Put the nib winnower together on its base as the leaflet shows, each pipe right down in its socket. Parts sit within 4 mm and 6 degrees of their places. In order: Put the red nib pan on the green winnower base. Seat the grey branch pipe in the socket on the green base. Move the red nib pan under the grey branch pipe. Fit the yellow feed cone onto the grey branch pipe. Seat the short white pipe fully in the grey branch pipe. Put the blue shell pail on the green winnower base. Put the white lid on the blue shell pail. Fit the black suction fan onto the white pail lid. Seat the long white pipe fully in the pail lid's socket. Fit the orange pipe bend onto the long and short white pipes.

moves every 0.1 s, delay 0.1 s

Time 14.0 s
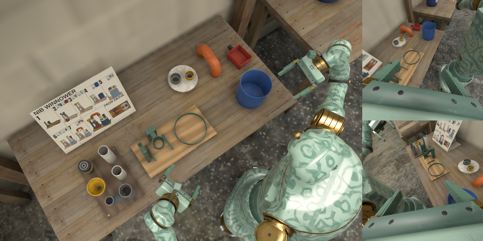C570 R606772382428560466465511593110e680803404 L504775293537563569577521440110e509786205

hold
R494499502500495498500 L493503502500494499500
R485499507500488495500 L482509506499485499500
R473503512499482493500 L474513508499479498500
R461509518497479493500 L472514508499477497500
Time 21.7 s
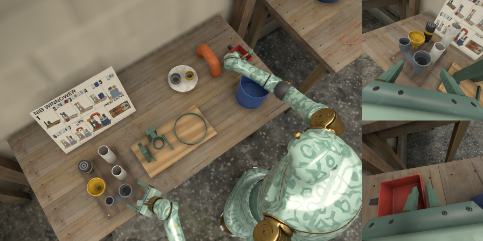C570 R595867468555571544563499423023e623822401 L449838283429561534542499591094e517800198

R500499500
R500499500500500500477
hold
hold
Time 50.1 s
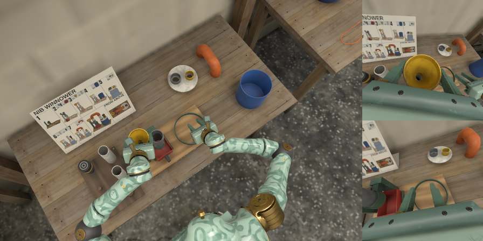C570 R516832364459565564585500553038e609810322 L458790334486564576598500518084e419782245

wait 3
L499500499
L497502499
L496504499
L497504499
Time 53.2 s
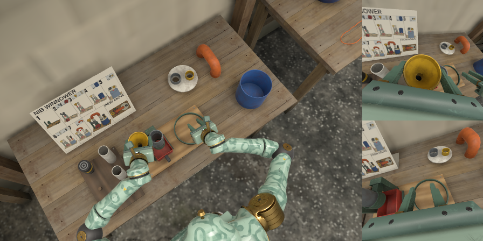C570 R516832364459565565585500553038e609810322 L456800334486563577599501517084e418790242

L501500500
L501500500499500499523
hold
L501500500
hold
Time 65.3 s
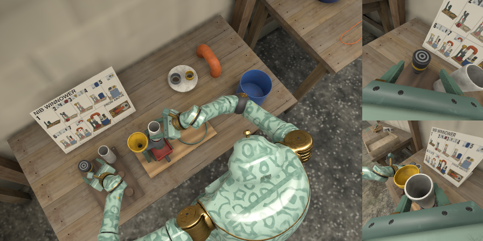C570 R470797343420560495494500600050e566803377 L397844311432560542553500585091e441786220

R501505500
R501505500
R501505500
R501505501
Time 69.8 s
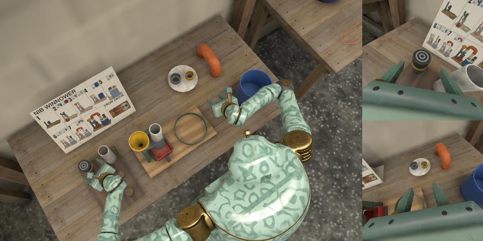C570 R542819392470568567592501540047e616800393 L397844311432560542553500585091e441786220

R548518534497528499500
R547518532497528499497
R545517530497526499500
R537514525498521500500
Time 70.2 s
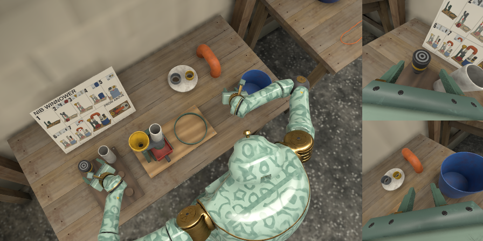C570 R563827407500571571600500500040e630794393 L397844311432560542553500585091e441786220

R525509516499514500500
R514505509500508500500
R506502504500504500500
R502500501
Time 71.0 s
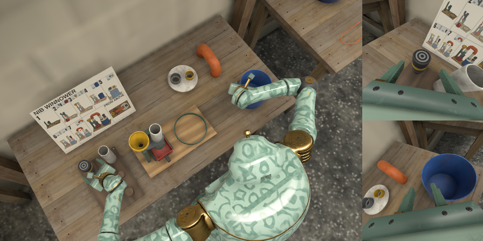C570 R575833416517572567597500476040e637793391 L397844311432560542553500585091e441786220

R506518520
R505516519
R504515516
R504514513501499500485
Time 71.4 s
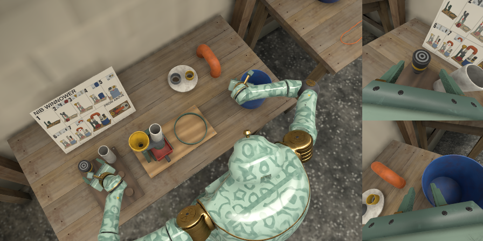C570 R577840424518572567597499475040e639796390 L397844311432560542553500585091e441786220

R503510510
R502506506
R501503502
hold
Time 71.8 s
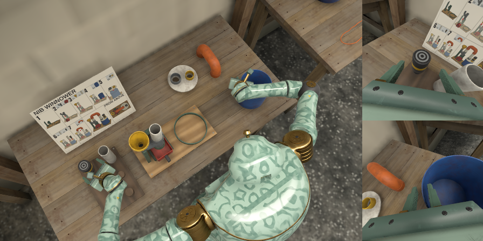C570 R579844428518571568597499476025e640797389 L397844311432560542553500585091e441786220

hold
R500499500500500500475
hold
hold
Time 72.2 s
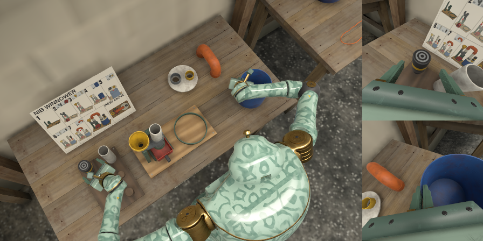C570 R579844428518571568597499476005e641797388 L397844311432560542553500585091e441786220

hold
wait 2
R498488499
R494478497500498500500
R482477492500493500500
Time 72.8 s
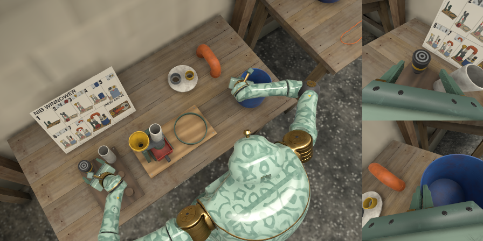C570 R577840427517572568597499477005e640796389 L397844311432560542553500585091e441786220

R469482487500488500500
R457487481500484500500
R450491476500481500500
R448493472501480500500
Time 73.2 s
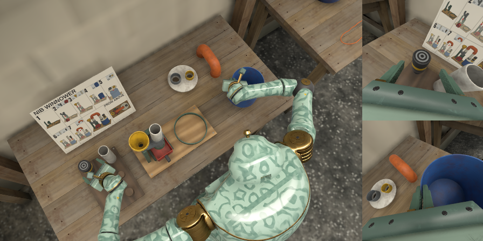C570 R560834420501572570600499499005e630797392 L397844311432560542553500585091e441786220

R448494468501479500500
R450495464500478500500
R451494462500479500500
R454494458500479500500
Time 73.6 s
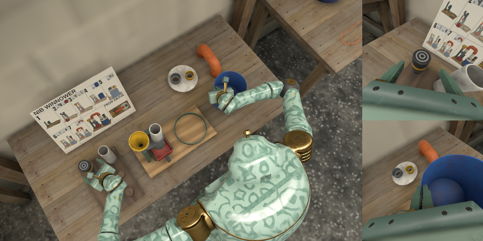C570 R540832407481571567596500527005e620800393 L397844311432560542553500585091e441786220

R456495456500479500500
R459495453500479500500
R462495451499479500500
R464495450499480500500
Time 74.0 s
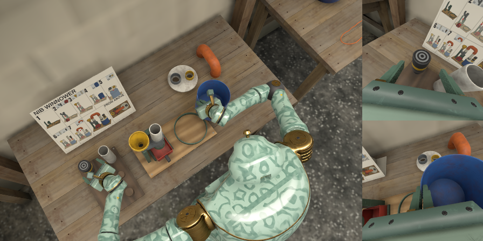C570 R519830385459572556581500559005e601803392 L397844311432560542553500585091e441786220

R466495449500480500500
R470496448500481500500
R474497450500483500500
R481503460500486500500
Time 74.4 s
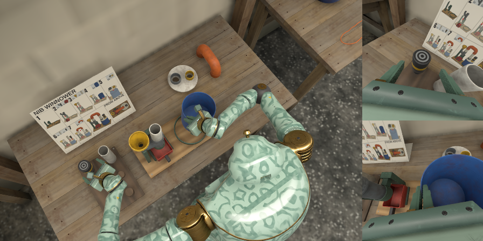C570 R505829363445572543561500579005e586804388 L397844311432560542553500585091e441786220

R487509472500490500500
R494513485500495500500
R498512493
R500508498
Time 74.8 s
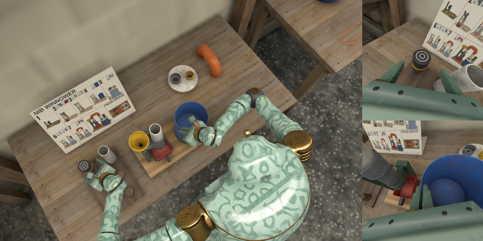C570 R501833355441572537554500584005e583808385 L397844311432560542553500585091e441786220

R500505499
hold
hold
R501499501501499499500
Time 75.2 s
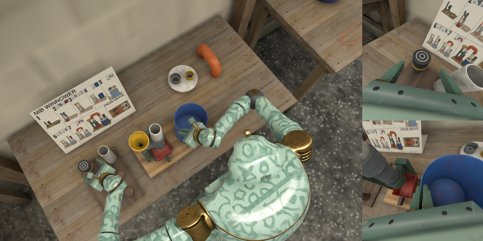C570 R501835355441572537554501584005e583808384 L397844311432560542553500585091e441786220

hold
hold
hold
R502502501502501500500
R503505502503501499500
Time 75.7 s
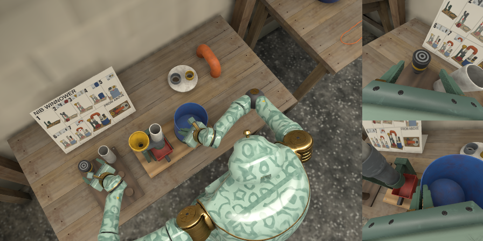C570 R501835355441572537553500585005e583808385 L397844311432560542553500585091e441786220

R502507502
R501507501
R501507500
R501508501
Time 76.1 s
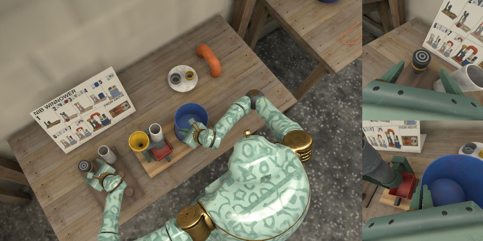C570 R501838356442572539554498584005e584809384 L397844311432560542553500585091e441786220

R501506500
R501503500
hold
R500503500
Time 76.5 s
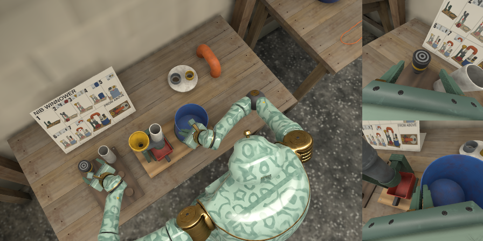C570 R501840356442572539554498584005e585810384 L397844311432560542553500585091e441786220

hold
hold
R500499500
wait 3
R501500500500500500523
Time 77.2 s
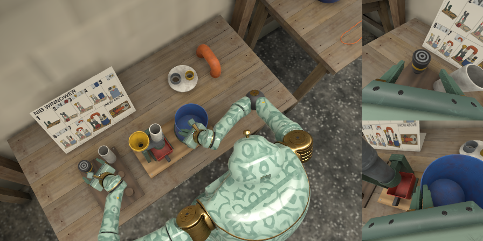C570 R501840356442572539554498584005e584810384 L397844311432560542553500585091e441786220

hold
hold
hold
hold
R506494496
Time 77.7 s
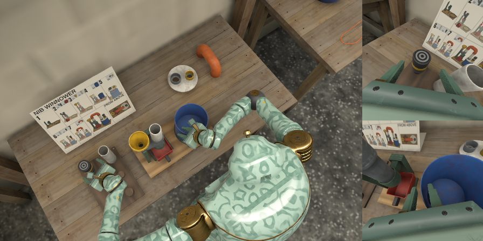C570 R501840356442572539554498584028e585810384 L397844311432560542553500585091e441786220

R513486491
R517481491
R516479495501500500504
R508480509
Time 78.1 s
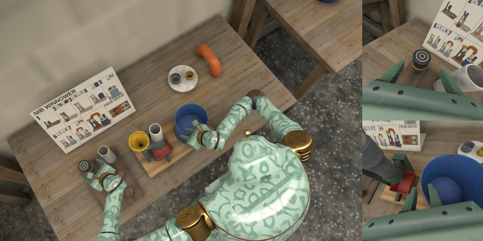C570 R507834353442572539554498584028e585808385 L397844311432560542553500585091e441786220

R499482525500500500505
R492486540
R489489549500500501506
R487492554
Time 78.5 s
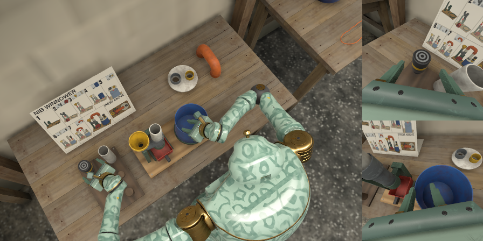C570 R506827366442572539554498584043e592802391 L397844311432560542553500585091e441786220

R487494555500500502506
R488498555
R489501556501501502507
R490506556
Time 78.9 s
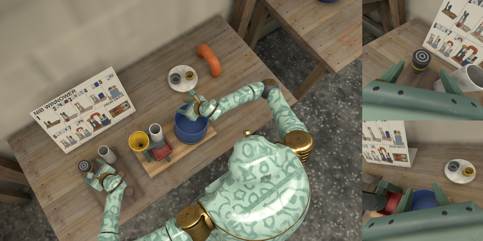C570 R500826390441571539554498584056e600799393 L397844311432560542553500585091e441786220

R492511555501500501507
R494516553500500502500
R496520552500500502507
R498526550
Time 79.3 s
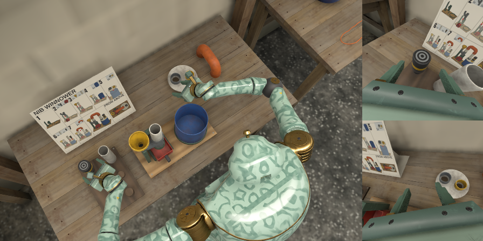C570 R497832413440570539554499584070e602799393 L397844311432560542553500585091e441786220

R500532546501501502506
R502536541
R504537536
R504531526
